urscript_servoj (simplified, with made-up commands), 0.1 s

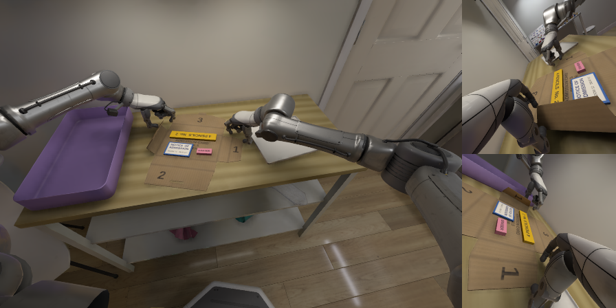R joints 62 34 -68 97 57 -43 18, 679 51 10, 9 14 -99, 49 85 17, 31, tips 14 18 123, 16 83 124, 7 47 81, -11 43 72. L joints 49 69 -47 90 110 -52 -43, 686 348 43, 9 -15 -98, -49 85 -17, 26, tips 15 -23 122, 17 -83 124, 7 -47 80, -11 -44 71. Torso joints 612. Base. Head 7 48. Camera 133 10 528, 66 8 -75, 12 -99 0
right: servoj([1.0908, 0.5962, -1.1897, 1.6873, 0.9923, -0.7516, 0.3082])
right: rq_move(178)
right: set_thumb([0.014, 0.018, 0.123])
right: set_index([0.016, 0.083, 0.124])
right: set_middle([0.007, 0.047, 0.081])
right: set_ring([-0.011, 0.043, 0.072])
left: servoj([0.8476, 1.2013, -0.8117, 1.5684, 1.9236, -0.8989, -0.7467])
left: rq_move(191)
left: set_thumb([0.015, -0.023, 0.122])
left: set_index([0.017, -0.083, 0.124])
left: set_middle([0.007, -0.047, 0.080])
left: set_ring([-0.011, -0.044, 0.071])
set_torso([0.612])
set_base([0.000, 0.000, 0.0000])
set_head([0.1205, 0.8409])

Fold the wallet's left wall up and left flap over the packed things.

right: servoj([1.0857, 0.5937, -1.1899, 1.6852, 0.9851, -0.7469, 0.3099])
right: set_thumb([0.014, 0.018, 0.124])
right: set_index([0.016, 0.084, 0.124])
right: set_middle([0.007, 0.046, 0.080])
left: servoj([0.8172, 1.1870, -0.7937, 1.5134, 1.9462, -0.9134, -0.8183])
left: rq_move(195)
left: set_thumb([0.016, -0.024, 0.122])
left: set_ring([-0.011, -0.044, 0.072])
set_base([0.000, 0.000, -0.0001])
set_head([0.1194, 0.8400])
